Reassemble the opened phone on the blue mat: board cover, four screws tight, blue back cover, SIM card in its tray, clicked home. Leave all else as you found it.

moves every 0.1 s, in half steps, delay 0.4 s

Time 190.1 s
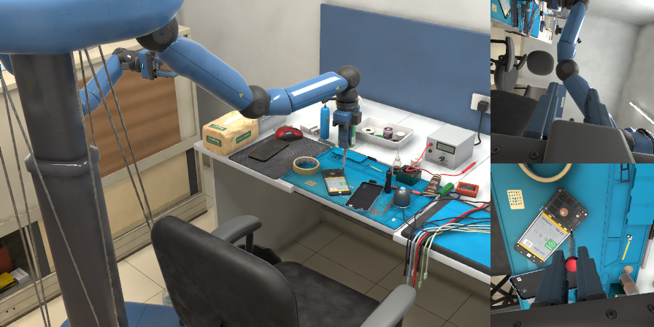C529 R572725678500600500539500592016e499669646 L435668719586501448500400499034e352685678

R497498500500396500500
R499498499500396500500
R499500499500396500500
R499500499500396500500
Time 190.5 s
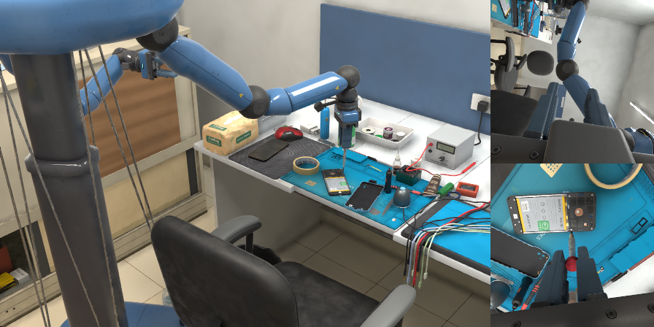C529 R572725679500600500461500592016e499669646 L435668719586501448500400499034e352685678

R499500499500394500500
R499498499500394500500
R499498499500396500500
R499498499500396500500
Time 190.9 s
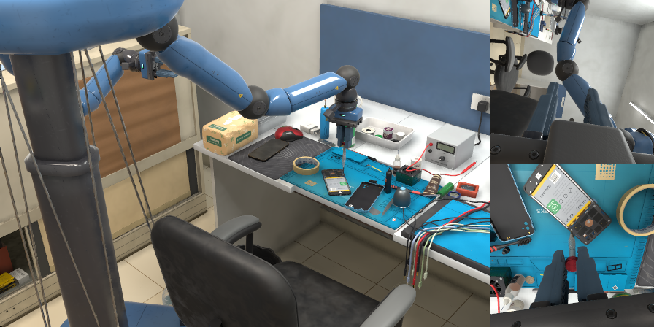C529 R571725679500600500407500537016e498670646 L435668719586501449500400499034e352685678

R499500499500396500500
R500500500500396500500
R500500500500394500500
R499498496501394499500
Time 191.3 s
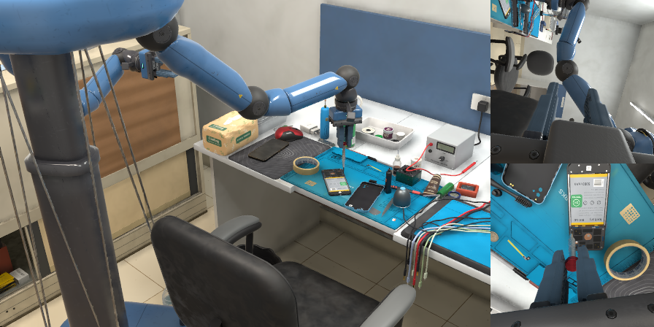C529 R571725678500600500409500459016e498670645 L435668719586501448500400499034e352685678

R499498496501396499500
R501500499500404500500
R501500499500440500500
R500498500500478500500
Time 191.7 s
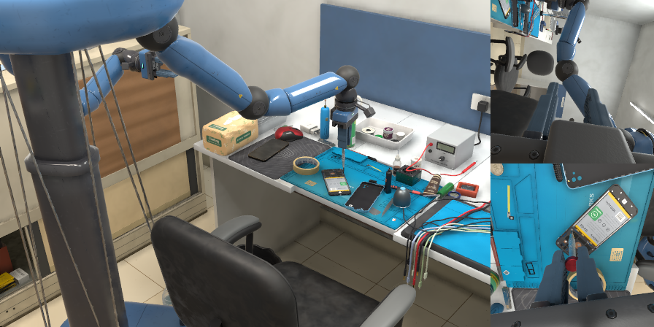C529 R571725678500600500465500406016e498670645 L435668719586501449500400499034e352685678

hold
hold
R499504499
R499508499
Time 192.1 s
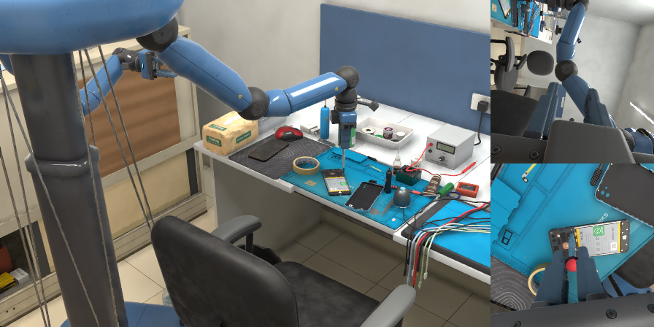C529 R571725678500600500512500401016e498670645 L435668719586501449500400499034e352685678

R500512500
R500512500500508500500
R499506501500544500500
R499508501500582500500
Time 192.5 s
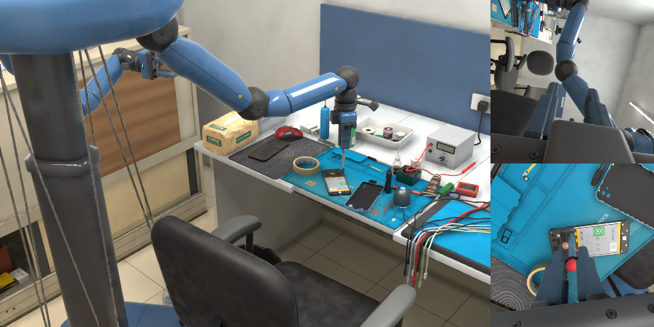C529 R571726678500600500512500401016e498670645 L435668719586501448500400499034e352685678

R499508501500602500500
R499508501500606500500
R499508501500606500500
R500508500501606501500
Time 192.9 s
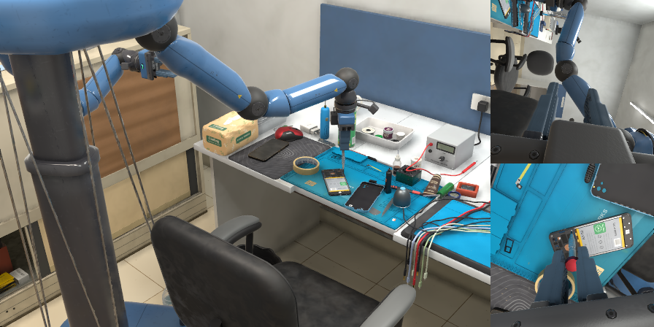C529 R571727678500600500480500402016e498670645 L435668719586501448500400499034e352685678

R501508501501606501500
R500508503500606500500
R500508503500606500500
R503508500501606501500
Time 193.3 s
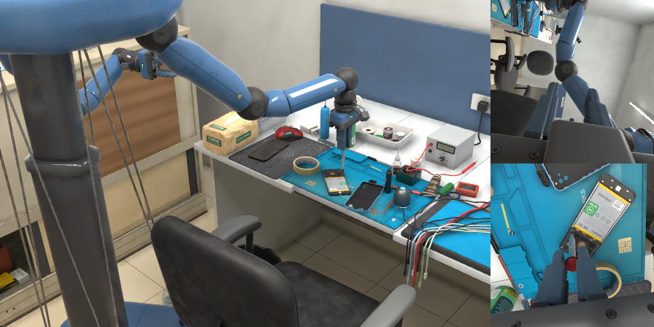C529 R571727678500600500416501446016e498670645 L435668719586501448500400499034e352685678

R501508499501606501500
R500508500500606500500
R500508500500606500500
R501508499501606501500
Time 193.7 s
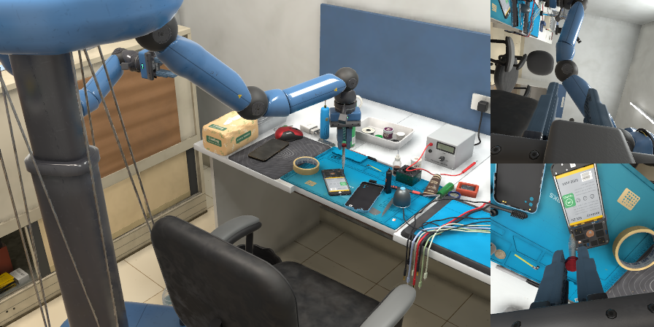C529 R571727679500600500403500523016e498670646 L435668719586501448500400499034e352685678

R501508499501606501500
R504508499500608503500
R501508501499606501500
R499506499500606500500
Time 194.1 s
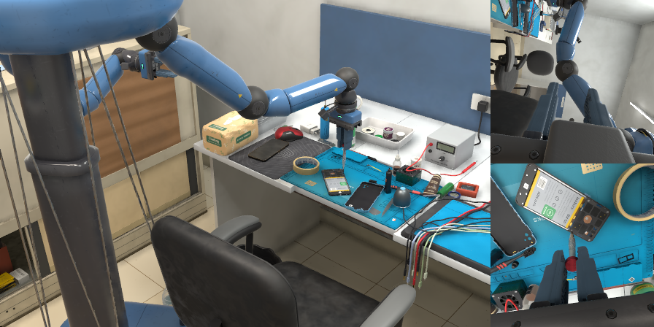C529 R571727679501600500448500585016e499670646 L435668719586501448500400499034e352685678

R497506497501606499500
R500508497501606501500
R500506497501606501500
R499506499500606500500
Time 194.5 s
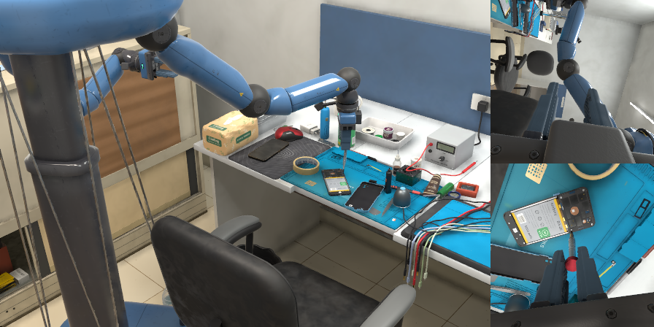C529 R572727678500600500525500597016e499669646 L435668719586501448500400499034e352685678

R499506499500606500500
R497506500500606500500
R496506499501608499500
R496506499501608499500
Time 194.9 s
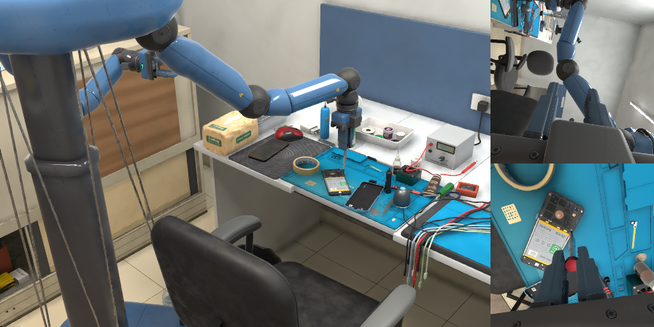C529 R572727678500600500587500550016e499669645 L435668719586501449500400499034e352685678

R499506499501606501500
R499506499501598501500
R499498501500562500500
R500490500500516500500
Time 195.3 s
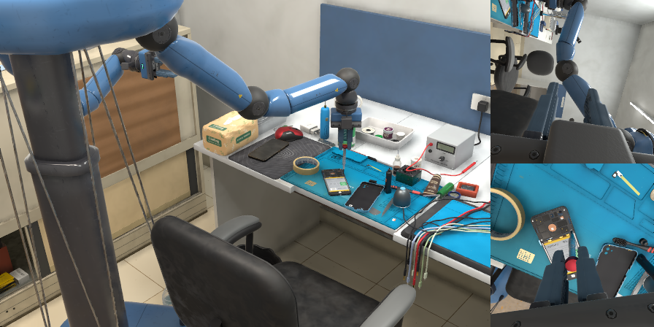C529 R571727678501600500596500472016e498670645 L435668719586501448500400499034e352685678

R501488501500460500500
R501494499500416500500
R501498499500398500500
R503498500500396500500
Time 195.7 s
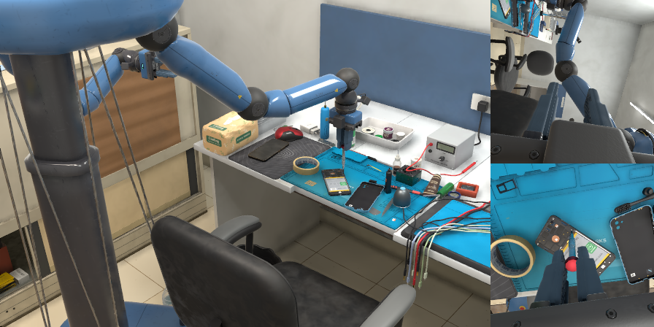C529 R571726678500600500574500433016e498670645 L435668719586501449500400499034e352685678

R503498503500396500500
R500500503500396500500
R500500503500396500500
R500500500500396500500
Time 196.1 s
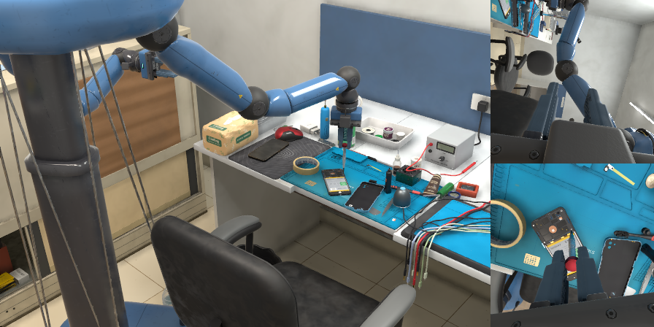C529 R572725678500600500600500497016e499670645 L435668719586501449500400499034e352685678

R500498500500396500500
R499500501500396500500
R499500501500396500500
R499500501500394500500
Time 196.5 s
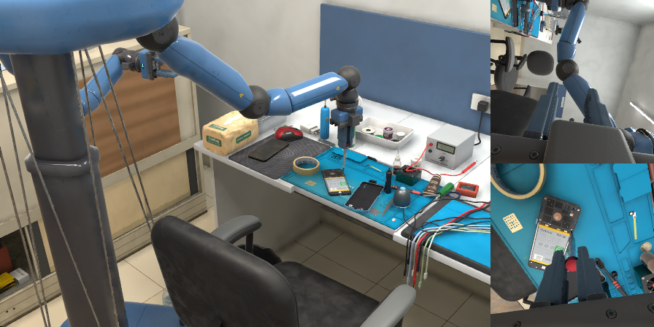C529 R572725678500600500572500569016e499669645 L435668719586501448500400499034e352685678

R499498501500394500500
R499498501500396500500
R497500500500396500500
R497500500500396500500
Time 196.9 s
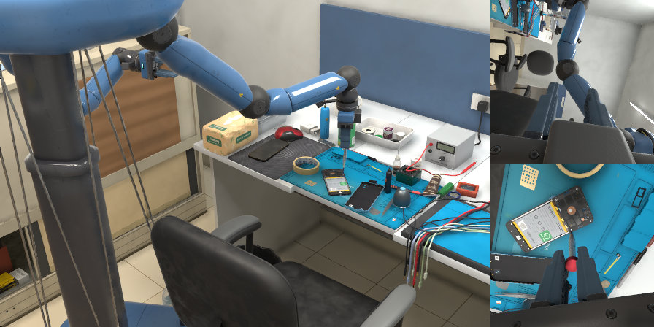C529 R572725678500600500501500600016e499669646 L435668719586501449500400499034e352685678

R497498500500396500500
R499498501500394500500
R497500500500394500500
R499500499500396500500
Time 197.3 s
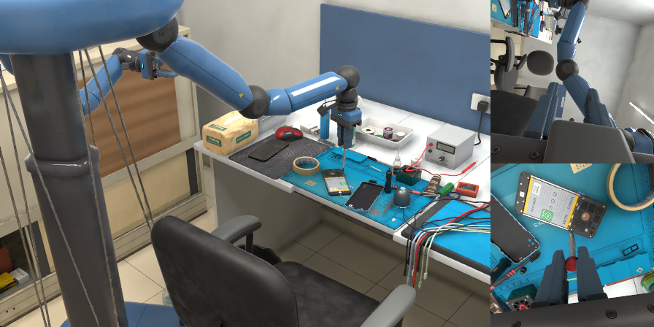C529 R571725679500600500429500571016e499669646 L435668719586501448500400499034e352685678

R499498499500396500500
R499498499500396500500
R499500496501394499500
R499500496501394499500
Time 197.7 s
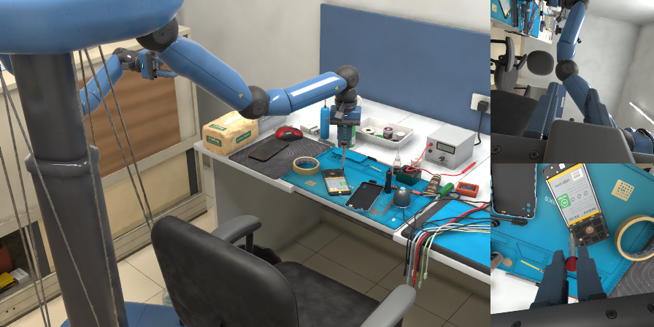C529 R571725679500600500400500498016e498670646 L435668719586501448500400499034e352685678

R500498497500396500500
R500498497500396500500
R501500499500396500500
R501500499500402500500
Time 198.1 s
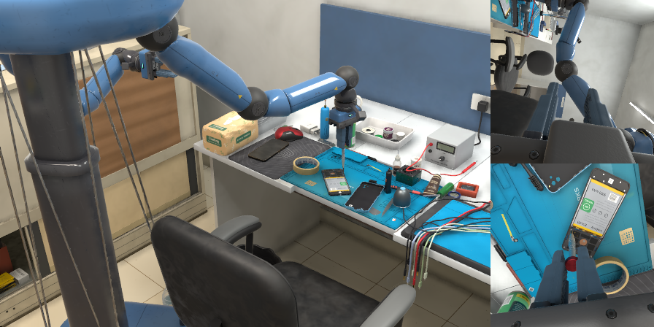C529 R571725678500600500432500427016e498670645 L435668719586501448500400499034e352685678

R500498500500438500500
hold
hold
hold
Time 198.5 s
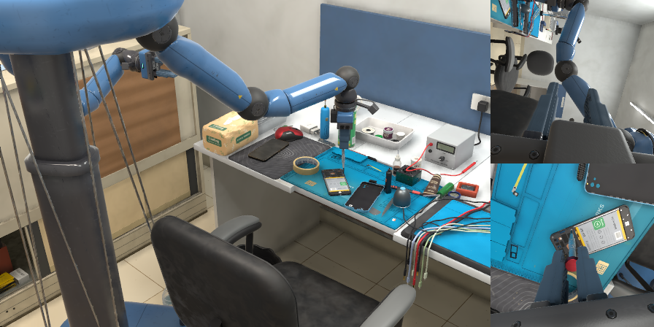C529 R571725678500600500502500400016e498670645 L435668719586501449500400499034e352685678

R500504500
R500508500
R500510500
R500510500500506500500
R500506500500544500500
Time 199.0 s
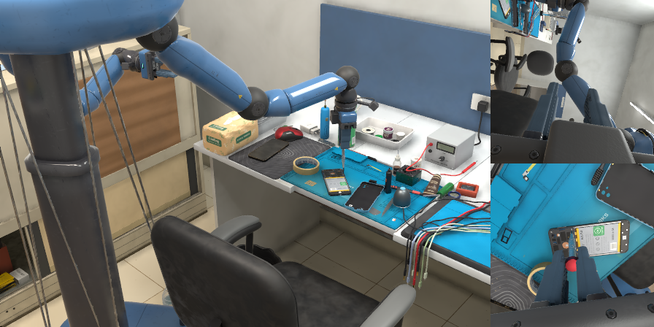C529 R571725678500600500511500401016e498670645 L435668719586501449500400499034e352685678

R499508501500584500500
R499508501500602500500
R499508501500604500500
R499506501500606500500
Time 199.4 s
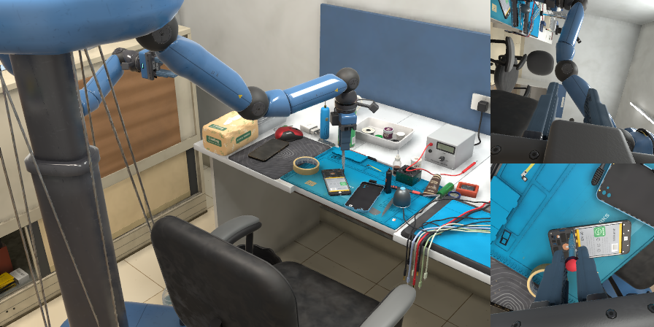C529 R571727678500600500505500400016e498670645 L435668719586501448500400499034e352685678

R499506501500606500500
R500508503500606500500
R501506501501606501500
R503506500501606501500
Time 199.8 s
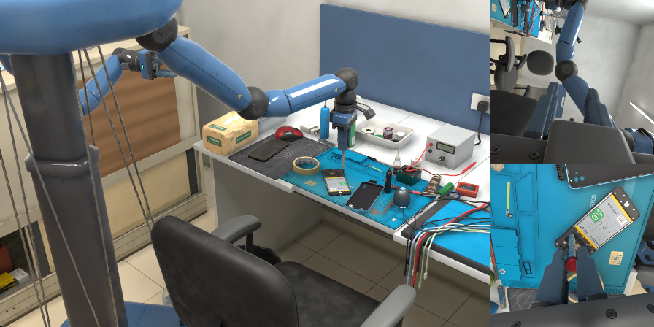C529 R571727678500600500435500424016e498670645 L435668719586501448500400499034e352685678

R503506500501606501500
R501506501500606500500
R500506500500608500500
R500506500500606500500
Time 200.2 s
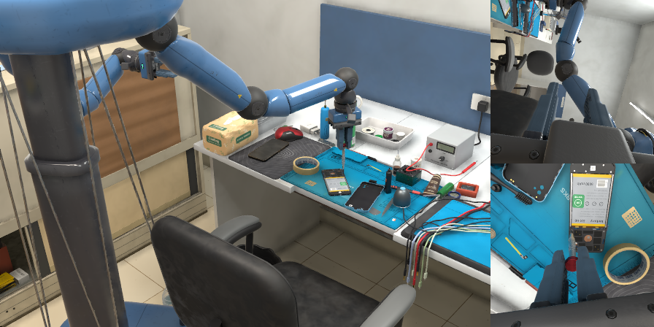C529 R571727679501600500400501493016e498670646 L435668719586501448500400499034e352685678

R503506497501606501500
R503506497501606501500
R503506497501606501500
R501506499500606500500
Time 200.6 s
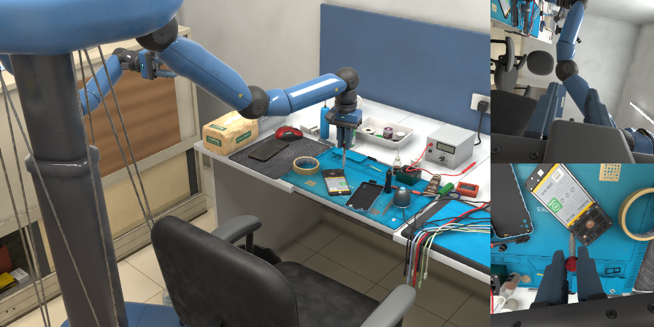C529 R571727679501600500426501567016e498670646 L435668719586501448500400499034e352685678

R499506499500606500500
R499506499500606500500
R499506499500606500500
R499506499500606500500
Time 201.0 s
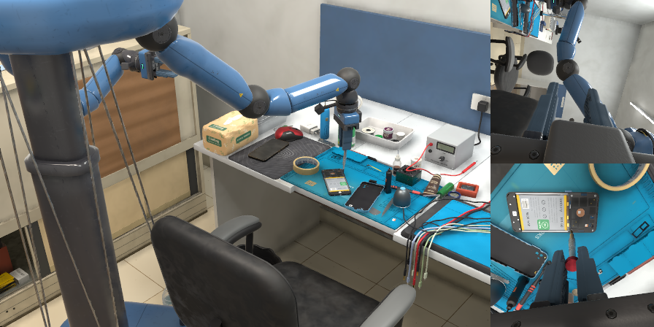C529 R572727678500600500495500600016e499669646 L435668719586501449500400499034e352685678

R500506497501608501500
R499506496503608500500
R497506497501606499500
R497506500500606500500
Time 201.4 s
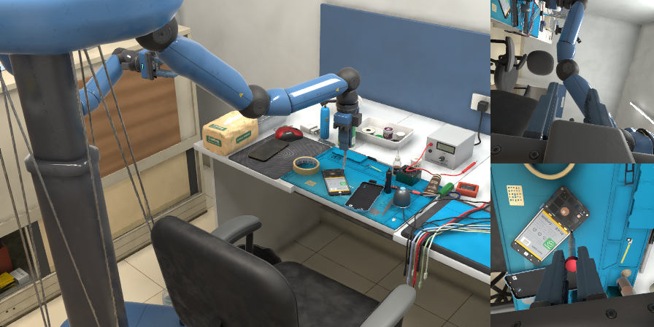C529 R572727678500600500568500573016e499669646 L435668719586501448500400499034e352685678

R497506500500606500500
R497506500500606500500
R499504501500598500500
R500498500500562500500
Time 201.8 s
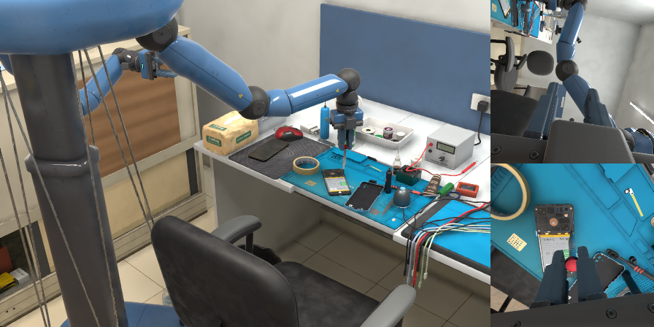C529 R572727677500600500600500502016e499670645 L435668719586501449500400499034e352685678

R500490500500516500500
R500488500500462500500
R500494500500420500500
R503498500500402500500
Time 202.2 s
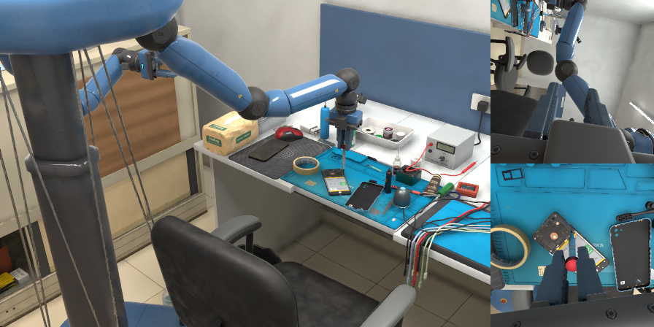C529 R571727678500600500576500435016e498670645 L435668719586501449500400499034e352685678

R503498500500398500500
R503498500500398500500
R501500501500400500500
R501500501500400500500
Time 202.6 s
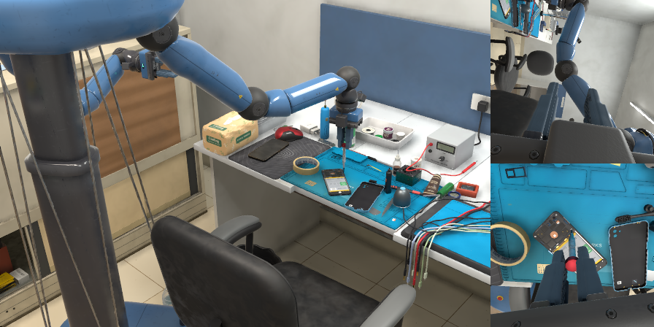C529 R571725678500600500594500467016e499670645 L435668719586501448500400499034e352685678

R500500503500398500500
R500498503500398500500
R499498501500398500500
R499500501500398500500
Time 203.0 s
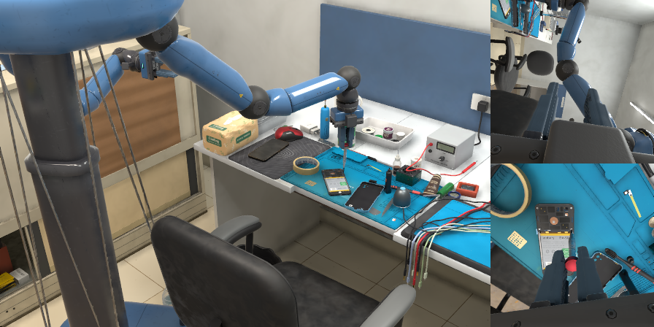C529 R572725678500600500591500542016e499669645 L435668719586501449500400499034e352685678

R499500501500398500500
R499500501500398500500
R499500501500398500500
R497500500500398500500
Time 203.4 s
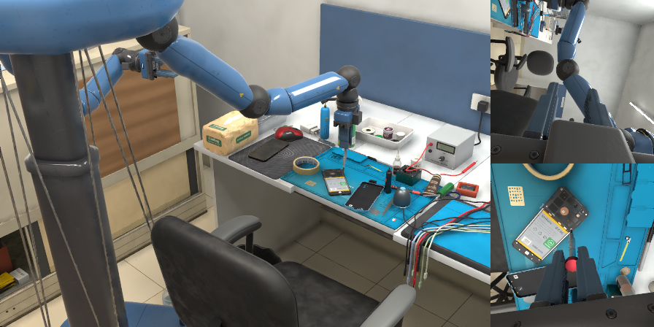C529 R572725678500600500536500593016e499669646 L435668719586501449500400499034e352685678

R497498500500398500500
R497498500500398500500
R499498501500406500500
R500500500500442500500
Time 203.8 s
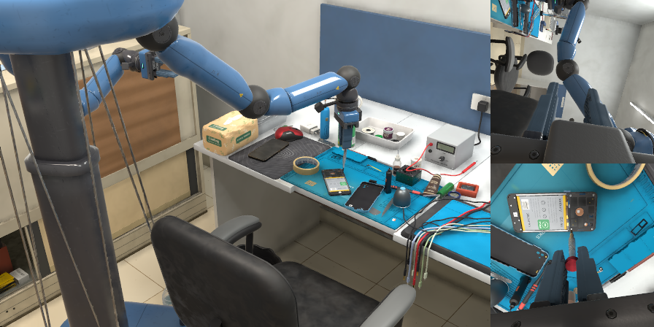C529 R572725679500600500460500592016e499669646 L435668719586501448500400499034e352685678

R500500500500480500500
hold
hold
R500502500
